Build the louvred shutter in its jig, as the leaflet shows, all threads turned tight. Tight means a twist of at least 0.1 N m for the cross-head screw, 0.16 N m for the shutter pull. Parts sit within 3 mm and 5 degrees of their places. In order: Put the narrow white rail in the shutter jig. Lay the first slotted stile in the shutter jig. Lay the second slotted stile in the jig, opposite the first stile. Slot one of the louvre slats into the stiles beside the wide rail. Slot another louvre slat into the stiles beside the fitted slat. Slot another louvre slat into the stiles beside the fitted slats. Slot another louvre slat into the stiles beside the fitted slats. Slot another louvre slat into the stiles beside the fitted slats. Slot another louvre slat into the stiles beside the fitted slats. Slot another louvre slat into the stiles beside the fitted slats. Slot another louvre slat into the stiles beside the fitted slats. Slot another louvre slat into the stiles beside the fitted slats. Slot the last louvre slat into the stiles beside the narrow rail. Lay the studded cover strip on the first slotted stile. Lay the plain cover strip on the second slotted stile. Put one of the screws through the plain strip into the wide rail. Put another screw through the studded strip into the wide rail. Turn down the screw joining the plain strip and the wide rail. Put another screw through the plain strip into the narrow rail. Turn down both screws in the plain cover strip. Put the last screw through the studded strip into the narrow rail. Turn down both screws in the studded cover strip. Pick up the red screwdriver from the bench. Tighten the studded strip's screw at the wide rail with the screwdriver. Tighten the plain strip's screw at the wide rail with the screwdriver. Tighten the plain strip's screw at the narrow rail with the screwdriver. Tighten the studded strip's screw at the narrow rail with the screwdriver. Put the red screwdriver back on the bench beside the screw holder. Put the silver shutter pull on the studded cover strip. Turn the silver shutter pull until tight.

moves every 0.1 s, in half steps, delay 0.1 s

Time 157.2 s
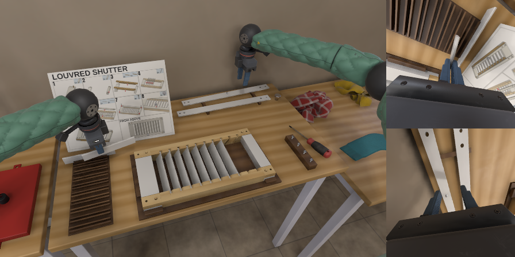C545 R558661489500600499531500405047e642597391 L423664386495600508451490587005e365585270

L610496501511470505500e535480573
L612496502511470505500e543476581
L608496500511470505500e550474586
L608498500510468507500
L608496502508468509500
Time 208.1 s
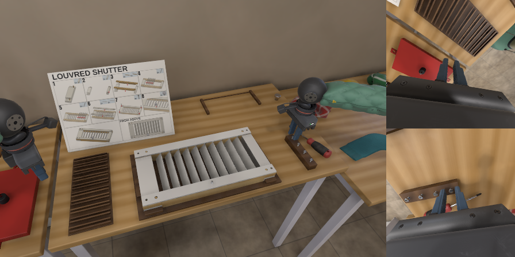C545 R599676415500600500473500596021e708607352 L393648350500600500562500422014e357591228

hold
hold
hold
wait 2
R501498498500500500481
hold
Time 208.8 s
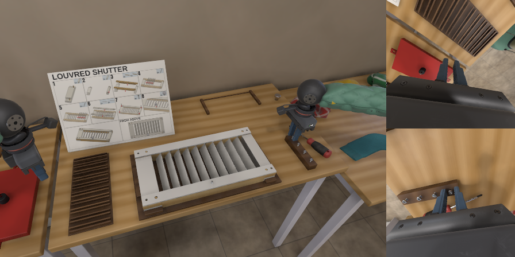C545 R599678415500600500473500596019e708607352 L393648350500600500562500422014e357591228

hold
hold
hold
hold
R502484499
R502462499
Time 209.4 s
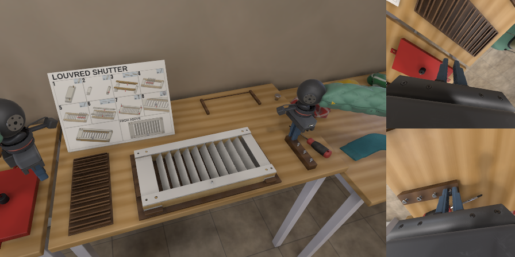C545 R599678415500600500473500596010e708607352 L393648350500600500562500422014e357591228

R499440498
R497420497
R474424495
R437444488
R407474483
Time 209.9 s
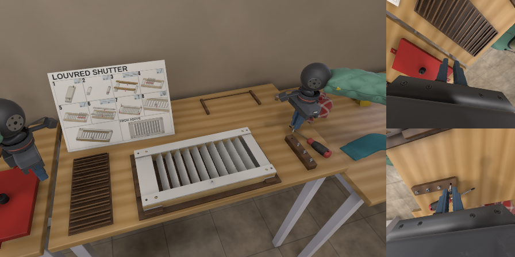C545 R596661414500600500473500596010e707603352 L394648349500600500563500422014e357591228

R391490482e420480572
R389498482
R391498481
R390496478
R392498479e404490564
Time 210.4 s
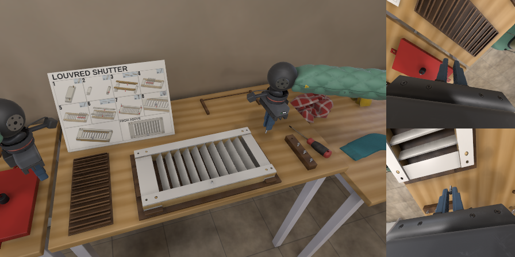C545 R566659410501600500473500596010e689599369 L393648350500600500562500422014e357591228

R391498481e403488559
R393498481e398492556
R393500481e397496551
R393498481e392500548
R391498481e391500543
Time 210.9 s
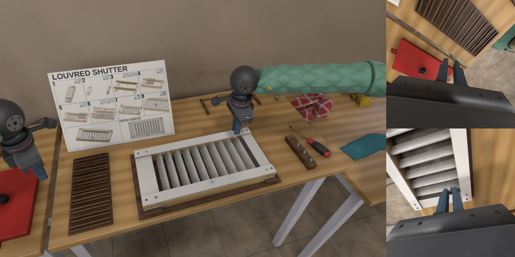C545 R536660405501600500473500596010e663595383 L393648350500600500562500422014e357591228

R393498481e389500538
R389496480e384500535
R389496480e385500529
R391498481e383504524
R393498481e386508519
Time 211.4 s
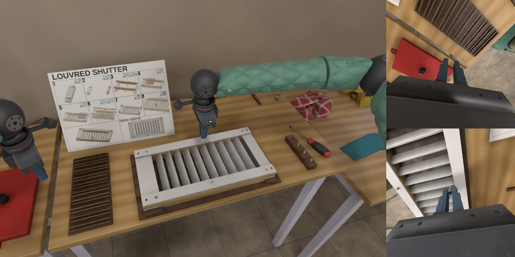C545 R506660400501600500473500596010e635594393 L393648350500600500562500422014e357591228

R393498481e383508514
R393498481e379506508
R393496481e382506503
R391496481e382510499
R394496479e381514494
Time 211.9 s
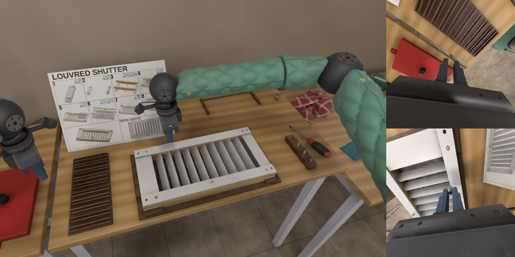C545 R476660395501600500473500596010e606593395 L393648350500600500562500422014e357591228

R401498481e388516490
R411500484e398514487
R427500487e415512485
R451506490e439514488
R476514495
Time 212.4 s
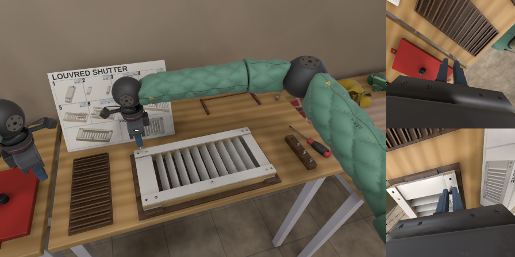C545 R452661391501600500473500596010e580594393 L393648350500600500562500422014e357591228

R494514498
R501508498
hold
hold
hold
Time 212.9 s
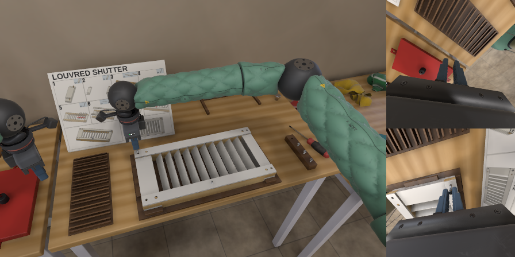C545 R450664391500600500473500596010e576596392 L393648350500600500562500422014e357591228

hold
hold
R504496499
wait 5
R504496499
hold
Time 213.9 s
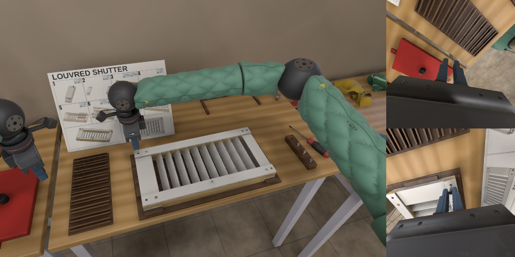C545 R450664391500600500473500596010e577596392 L393648350500600500562500422014e357591228

hold
hold
R502506499
R502512501
R502514501
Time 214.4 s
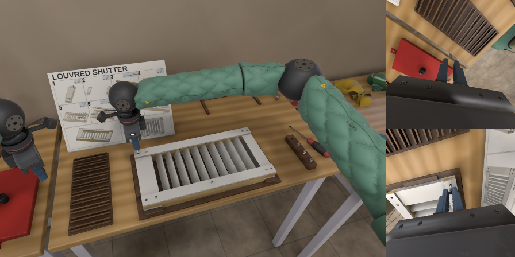C545 R450665391500600500473500596010e577596392 L393648350500600500562500422014e357591228

R502510499
hold
hold
R502498499
R502498499
R502500499
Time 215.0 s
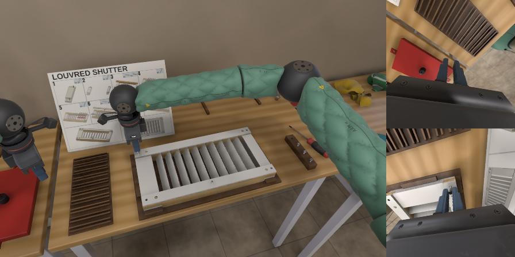C545 R450667391500600500473500596010e577598392 L393648350500600500562500422014e357591228

R502510499
R502522499
R502524499
R502516499
R502506499
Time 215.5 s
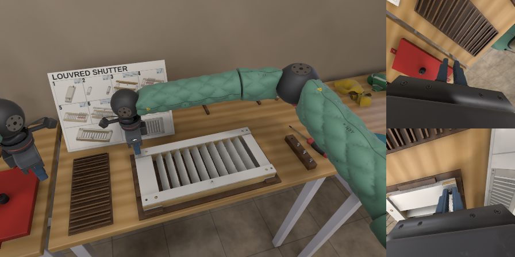C545 R450671391501600500473500596010e576600393 L393648350500600500562500422014e357591228

R502500499
hold
hold
R502496499499500502510
hold
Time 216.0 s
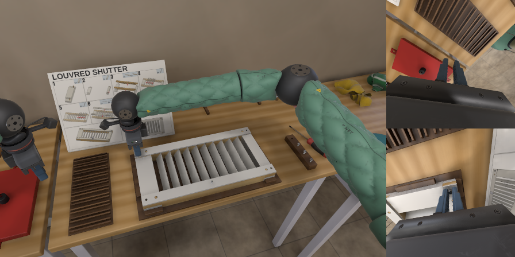C545 R450673392500600500473500596010e576601393 L393648350500600500562500422014e357591228

hold
hold
hold
hold
R502492499
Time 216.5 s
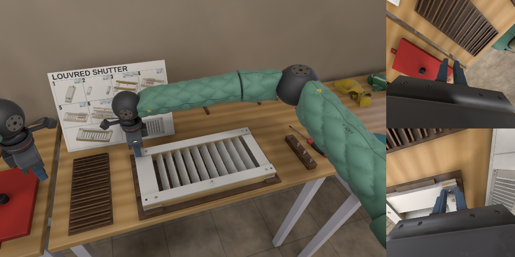C545 R450673392500600500473500596020e577601393 L393648350500600500562500422014e357591228

R502474499
R507454498
R529446500
R560450503
R590468507
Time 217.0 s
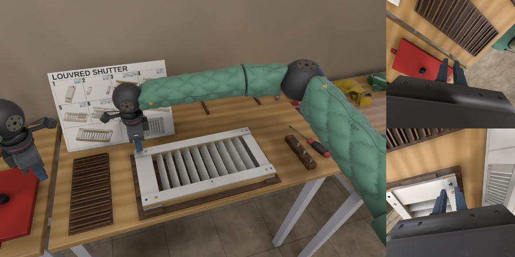C545 R454664392500600500473500596020e579597393 L393648350500600500562500422014e357591228

R606490508
R612500510
R612500508e590502506
R608500507e589500501
R610500507
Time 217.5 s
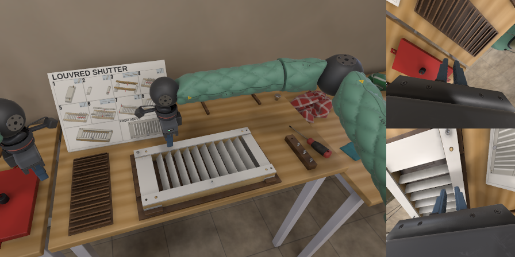C545 R482662394499600500473500596020e606595396 L393648350500600500562500422014e357591228

R610504507
R612502510
R612502510
R612502508e591506481
R610502507e590502476
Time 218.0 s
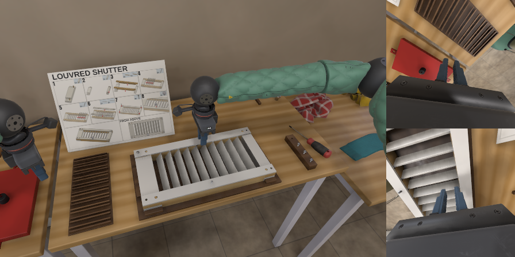C545 R511663397499600500473500596020e635596393 L393648350500600500562500422014e357591228

R610500507
R610500509
R612500510
R612500508
R614502508e588510455
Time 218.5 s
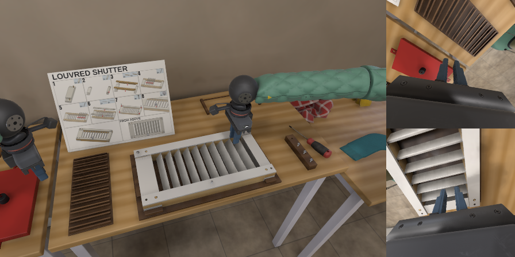C545 R540664400499600500473500596020e663598384 L393648350500600500562500422014e357591228

R612502508e587506451
R612500508
R610500509
R610502509
R612502510e572514440
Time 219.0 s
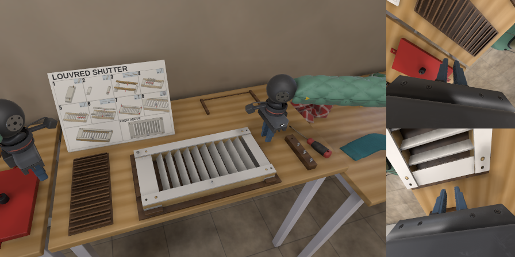C545 R570665402499600500473500596020e689600369 L393648350500600500562500422014e357591228

R608502509e568510439
R606500508e564512438
R596504505e554514443
R574514505
R553524503501500498503
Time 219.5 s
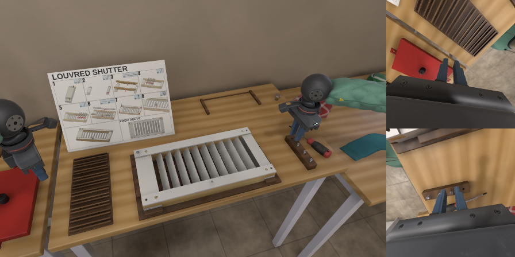C545 R597667404499600500473500596020e709604350 L394648349500600500562500422014e357591228

R529528502
R511524499
R501514498
hold
hold
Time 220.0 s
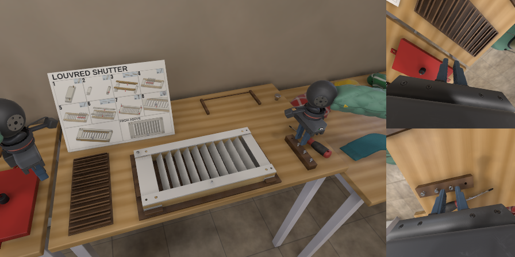C545 R602673405500600500473500596023e713607345 L393648350500600500562500422014e357591228

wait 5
R501498498
hold
hold
R500510500500500500497
R500522500
R502524499
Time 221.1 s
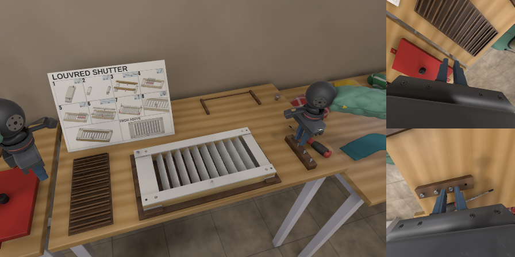C545 R602674405500600500473500596020e713607346 L393648350500600500562500422014e357591228

R502518499
R502508499
hold
hold
hold
R501498498499500502480
